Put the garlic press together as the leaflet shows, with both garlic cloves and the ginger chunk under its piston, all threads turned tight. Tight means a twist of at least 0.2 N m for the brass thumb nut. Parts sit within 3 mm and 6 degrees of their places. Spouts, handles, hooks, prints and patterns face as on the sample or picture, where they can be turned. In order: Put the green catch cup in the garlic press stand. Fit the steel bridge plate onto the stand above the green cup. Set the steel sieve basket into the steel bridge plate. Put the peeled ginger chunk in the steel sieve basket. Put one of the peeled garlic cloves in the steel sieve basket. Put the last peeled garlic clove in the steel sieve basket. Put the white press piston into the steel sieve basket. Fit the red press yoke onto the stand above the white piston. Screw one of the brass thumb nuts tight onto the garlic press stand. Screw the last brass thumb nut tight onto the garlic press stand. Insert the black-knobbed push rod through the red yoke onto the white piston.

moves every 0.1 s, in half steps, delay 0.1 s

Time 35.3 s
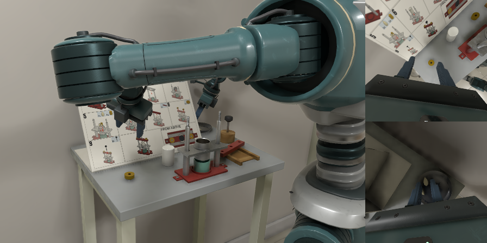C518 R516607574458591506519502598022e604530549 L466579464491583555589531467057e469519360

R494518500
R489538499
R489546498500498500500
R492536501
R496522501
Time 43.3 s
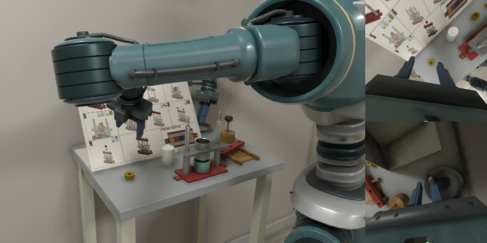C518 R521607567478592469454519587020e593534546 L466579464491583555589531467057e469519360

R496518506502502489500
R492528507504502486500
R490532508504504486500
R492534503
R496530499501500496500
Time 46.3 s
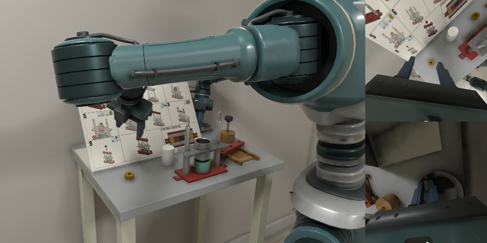C518 R518615568487593467445521581013e575538537 L466579464491583555589531467057e469519360

R502498499502502499500
R504492499502506499500
R508486497502510499500
R509482495501512497500
R509484495501510497500
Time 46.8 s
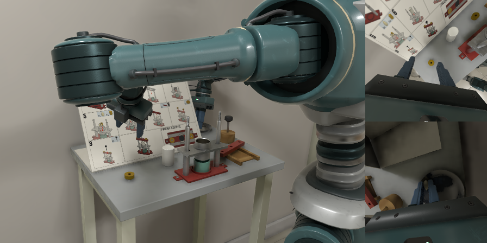C518 R519613568486594469449520584013e581537540 L466579464491583555589531467057e469519360

R505488496502508499500
hold
hold
hold
R509484495503512497500
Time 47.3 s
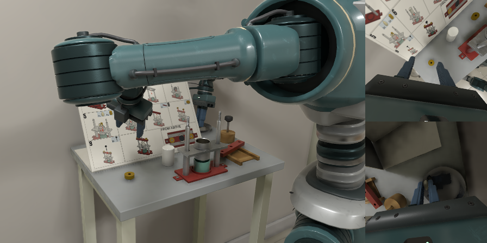C518 R520611567485594470454520586013e586535543 L466579464491583555589531467057e469519360

R519468487505524496500
R533458472507536496500
R544456455506540494500
R545454438507544496500
R536452420507546496500
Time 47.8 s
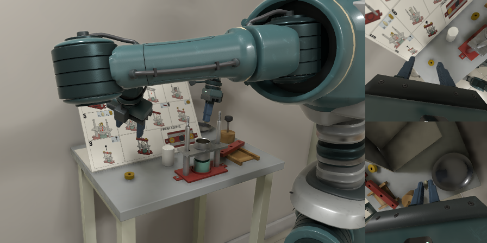C518 R528602560483596479479517596013e602529549 L466579464491583555589531467057e469519360

R523454406507546496500
R501458398508544497500
R484466396508538497500
R469470396508534499500e458488502
R463474398508532499500
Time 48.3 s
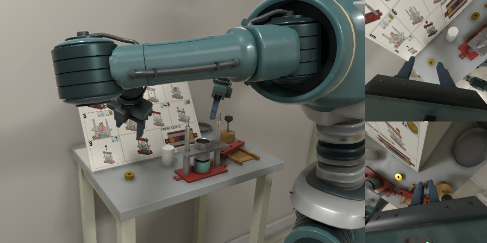C518 R531592537481598492514510598013e613523551 L466579464491583555589531467057e469519360

R460474400508532499500
R458474400508532499500
R456472401507532502500
R460474400508532504500
R465476398510534505497e394498462
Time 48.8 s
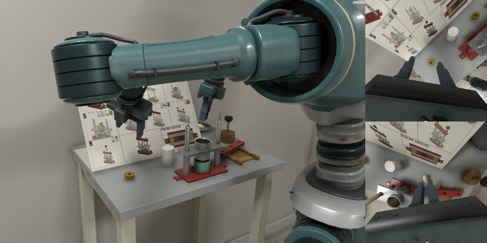C518 R519584509481598507543502590011e593523548 L466579464491583555589531467057e469519360

R477482396510536505500
R491488412508532506497
R499496454504518505500
hold
hold
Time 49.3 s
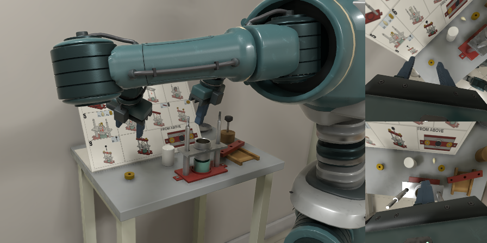C518 R516581489481596518563498577000e571524538 L466579464491583555589531467057e469519360

hold
hold
R496498514497502499526
R491500530497506497500
R486518551494510496500
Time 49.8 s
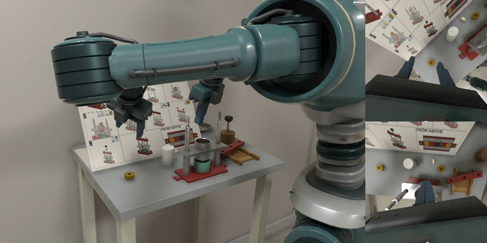C518 R515581491482597517564499577004e572524539 L466579464491583555589531467057e469519360

R481542563492512494500
R481562570489514493500
R483572563489514493500
R490580544492514494500
R493582523492512494500
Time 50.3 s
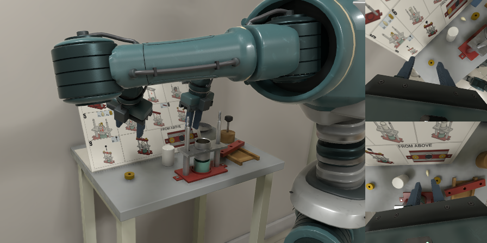C518 R511595507489599511573501569026e578529541 L466579464491583555589531467057e469519360

R496570508494510496500
R501550502497506497500
R502526499
hold
hold
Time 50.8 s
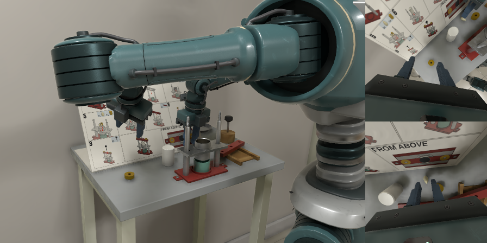C518 R510608509493599508577501564026e578536539 L466579464491583555589531467057e469519360

hold
hold
R497520499
R496542499
R498550501
R498540501
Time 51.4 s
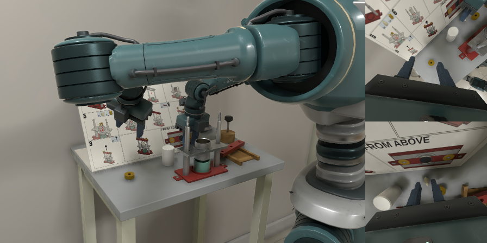C518 R510612508493599508577501564026e577538538 L466579464491583555589531467057e469519360

R500522500
R500508500
hold
hold
R500500500500502500500
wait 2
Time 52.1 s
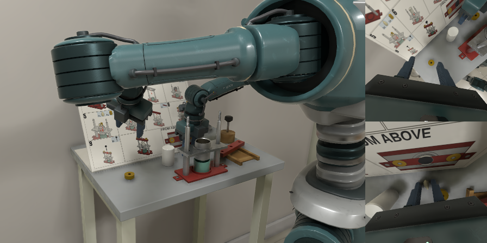C518 R510618509493599508577501564026e577541537 L466579464491583555589531467057e469519360

R500500500500500500497
R500500500500500500496
hold
R500500500500500500497
hold
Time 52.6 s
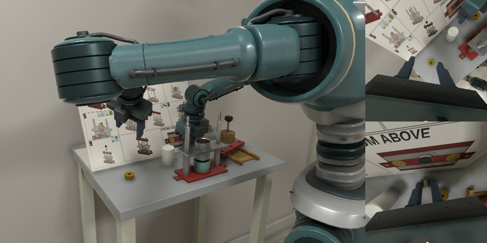C518 R510618509493599508577501563022e577541537 L466579464491583555589531467057e469519360

R500500500500500500497
hold
R500500500500500500497
hold
hold
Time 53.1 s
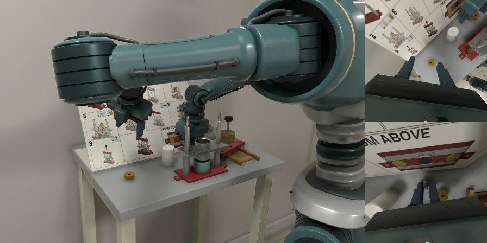C518 R510618509493599508577501563014e577541537 L466579464491583555589531467057e469519360

R500496500500500500497
R500478500501500502500
R498456501503502503500
R499432498506504504500e499462515
R501414496508504504500
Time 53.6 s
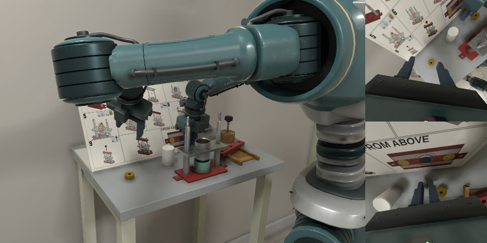C518 R510611508491599509578501563013e577539538 L466579464491583555589531467057e469519360

R504404488510504505500
R506402481511506507500
R512408466509506508500
R516418452508506506500
R522438433508504506500
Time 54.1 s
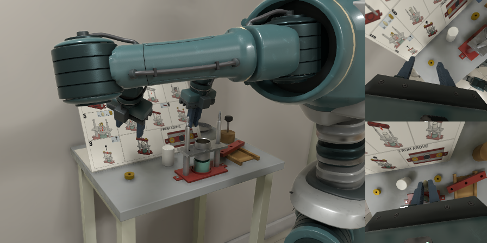C518 R511589504487598517580500560013e576528541 L466579464491583555589531467057e469519360

R527458419510504505500
R531478411511506507500
R530492409509506508500e444502460
R529512416508504506500e440490455
R524526433508504506500e447492455
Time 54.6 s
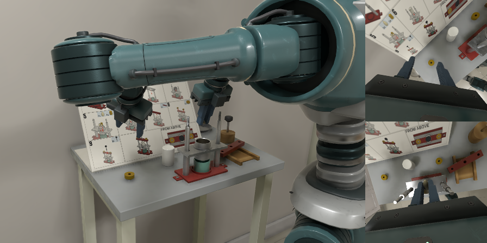C518 R519579482482594527583500556013e565526534 L466579464491583555589531467057e469519360

R514536459e468506467
R506538485503502503500
R500526500
hold
hold
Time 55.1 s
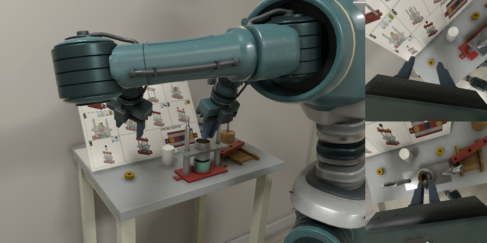C518 R522587475480593532584500554013e558527527 L466579464491583555589531467057e469519360

hold
hold
R491508511
R484514522
R482516527
R483514525
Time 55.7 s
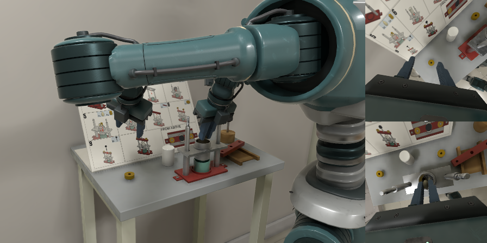C518 R520589478480593531584500554013e559527528 L466579464491583555589531467057e469519360

R490508514
hold
R500500500
hold
R500500500500500500535 L500500500500500500504
hold
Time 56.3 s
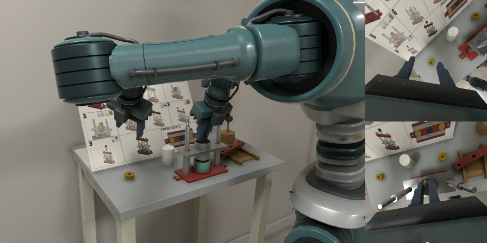C518 R518590480480593531584500554013e560527529 L466579464491583555589531467057e469519360

hold
hold
R500494500 L501498502
R500478500499490496500 L506482506499496496500
R500456500497480492500 L518466515496490493500
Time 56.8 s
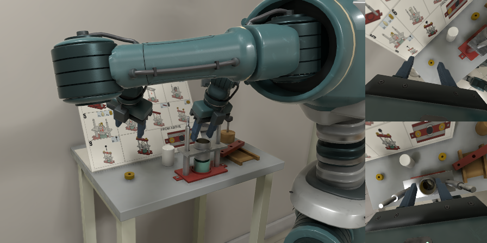C518 R518589480480593531584500555048e560527529 L466578464491583555589531467061e469519360

R504432505496464489500 L539472535494484487500
R510414509497452486500 L559490556492480484500
R520408523497444484500 L572510568490476482500
R531416536495442485500 L574520570490474482500e492510606
R544444555494442487500 L572532568490474482500
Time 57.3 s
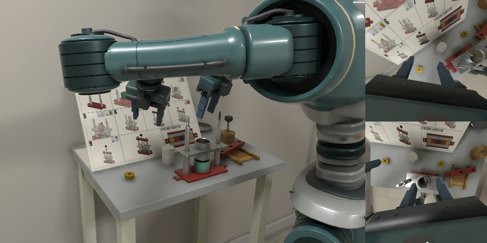C518 R521569483480596520556495583048e566515536 L479575477494588547597517481061e466519375

R555474570496440489500 L566544564490474482500
R560506577496440489500 L551564550488474483500
R559528575495440491500 L532574533491474486500
R558544571494438494500 L514568516492480490500
R555550570494438496500 L504552507496488493500
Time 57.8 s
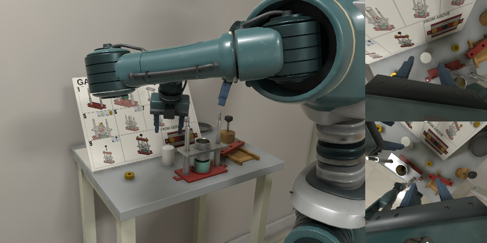C518 R533567499480598505511497599048e596512550 L492588489497592538600503501061e468527398

R552558567495438498500 L499528503499494496500
R548564562496438499500
R541576552494438502500
R532586538495440504500e550518491
R517592518496442506500e515520495
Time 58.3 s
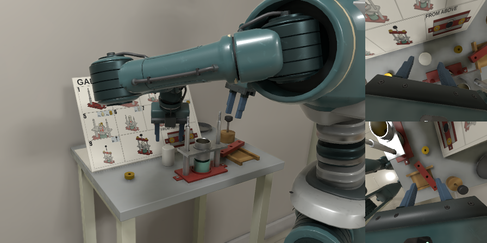C518 R546582515482598489457502590048e624518550 L493595490498593536600499507061e470531400

R503590501496444508500e491524499
R497574492496456506500
R498552494498470505500
R499526496
hold
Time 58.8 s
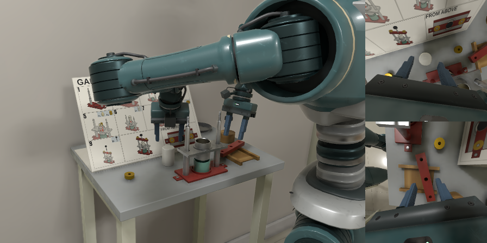C518 R548603517483596477423501564048e624524550 L493595490498593536600499507061e470531400

R500500500500500500500
hold
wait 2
L501516502
L499530504
L499540504
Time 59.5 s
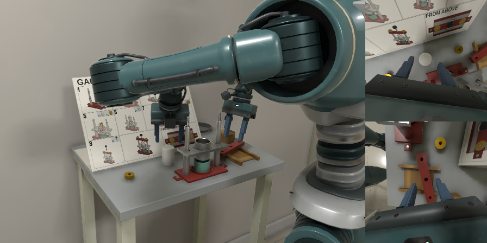C518 R548604517483596477423501563048e624524550 L493597490498593536600500507061e470531400

L499540504
L500536506e506508511
L500528506e506506511
L499514504
L500506500
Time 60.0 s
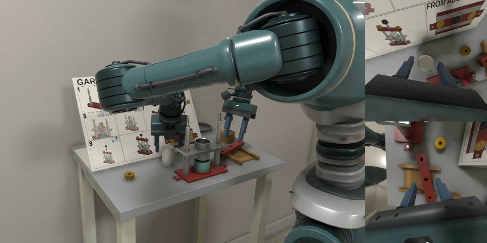C518 R548603517483596477423501563048e623524550 L493606492498593536600499507061e472535403

hold
hold
L500500500500500500460
L500500500500500500460
L500500500500500500460
L500500500500500500460
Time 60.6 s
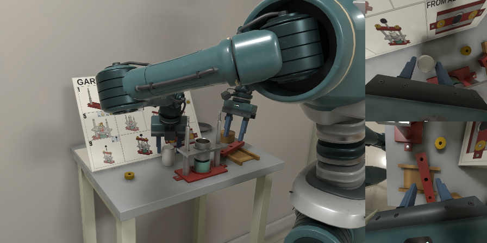C518 R548604517483596477423501563048e623524550 L493606492498593536600499507045e472536403

L500500500500500500460
hold
L500488500500498500500
L500466500500496500500
L500436500500492500500
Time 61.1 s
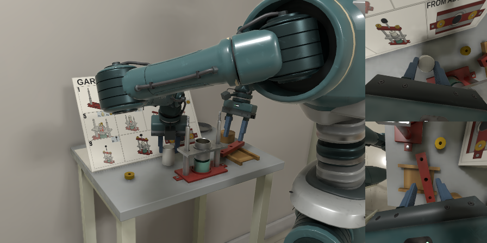C518 R548604517483596477423501563048e623524550 L493605492498593536600499508039e472535403

L503412497500486500500
L507398496500482500500
L515394493498480501500
L528400488498478501500
L544408481500480500500
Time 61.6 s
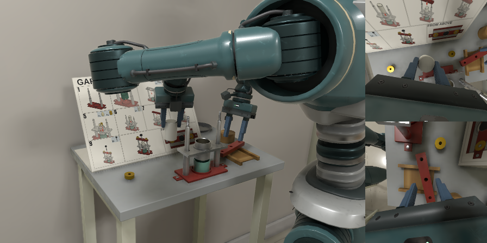C518 R548604517483596477423501563048e623524550 L495581491492593535598500522039e469526402

L562430472500480500500e498464513
L581462464500480500500e504476524
L588496462500480500500
L582520462500480500500
L560536471499484498500
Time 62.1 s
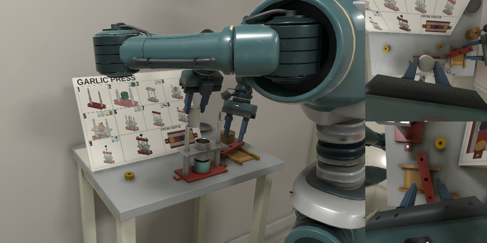C518 R548604517483596477423501563048e623524550 L513570482486593533592500540039e470519408

L529542486502488499500
L507536496
L500518500500498500500
hold
hold
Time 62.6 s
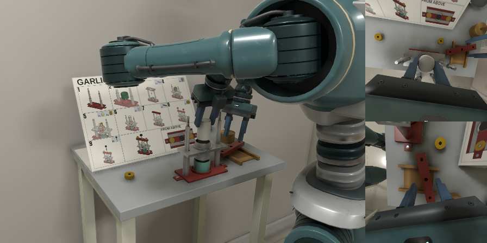C518 R548604517483596477423501563048e623524550 L519578479484593532589500546039e472525411

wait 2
L500500500
L500504500
L500510500499500498500
L500512500
L500510500
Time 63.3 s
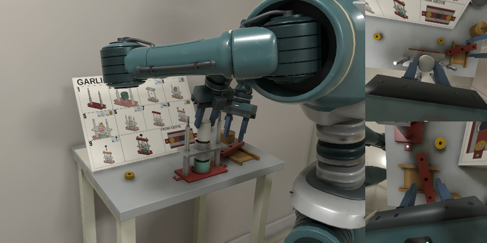C518 R548604517483596477423501563048e623524550 L519579479484593532589499546039e472525411

L500510500
L500510500
L500512500
L500510500
L500510500
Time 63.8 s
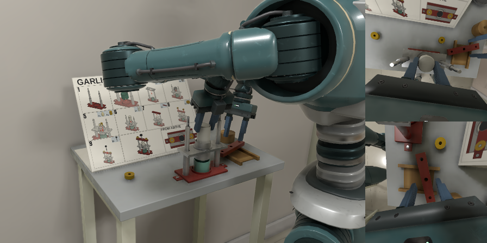C518 R548604517483596477423501563048e623524550 L519582479485594532589499546039e472527411

L500510500
L502512499
L501510497
L499510498
L500510500
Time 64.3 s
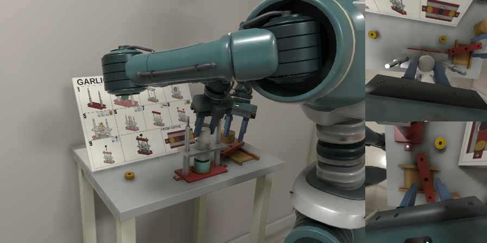C518 R548604517483596477423501563048e623524550 L519585479485594532589499546039e472529411

L500512500
L500510500
L500510500
L500510500
L500512500
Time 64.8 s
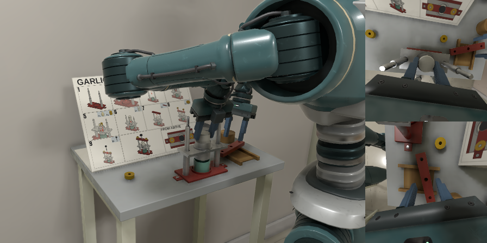C518 R548604517483596477423501563048e623524550 L519589479485594532589499546039e473530410

L500508500
hold
hold
hold
hold
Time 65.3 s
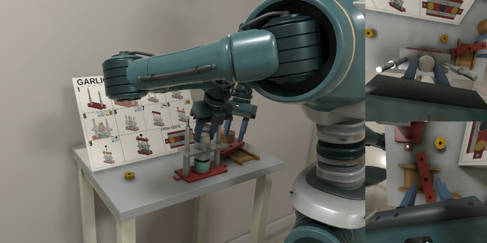C518 R548604517483596477423501563048e623524550 L519590479484593532589499546039e473531410

R496520495
R494540494498498501500
R494548494 L500502500
R496540495
R499524496
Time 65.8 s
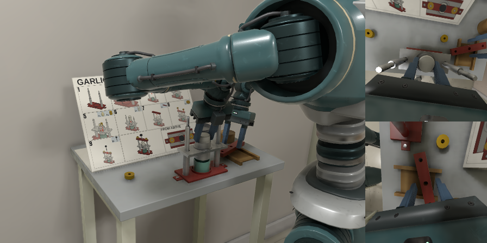C518 R547610516483596476422502563048e621527550 L519590479484594532589499546039e473531410

hold
hold
hold
L500498500
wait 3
R500500500500500500460 L500500500500500500510
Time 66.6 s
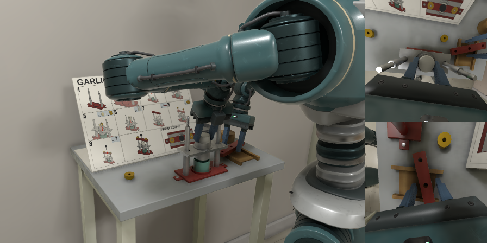C518 R547613515483596476422501563048e620528549 L519590479485594532589499546039e473531410

R500500500500500500460
R500500500500500500460
R500500500500500500467
hold
hold
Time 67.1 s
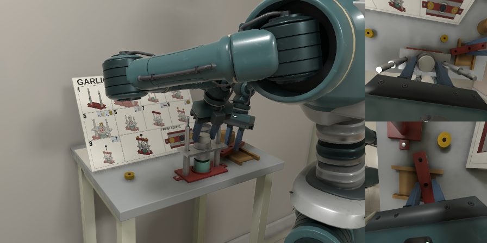C518 R547613515483596476422501563028e620528549 L519590479485594532589499546049e473531410

R500492500 L500494500
R500470500500502500500 L501476497
R496440499500506500500 L504452492497498499500
R495408498500508500500 L504428488495498498500
R493394492500510500500 L501408489494496496500
R492390488500512500500 L494396487492496494500
